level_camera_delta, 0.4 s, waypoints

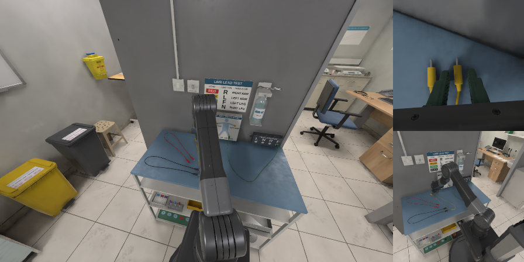R 35 721 849, -14 82 55, 97 0 24, 27. Base. Camera 737, 0 60 80, 100 0 0

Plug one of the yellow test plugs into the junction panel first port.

R500500500500500500473
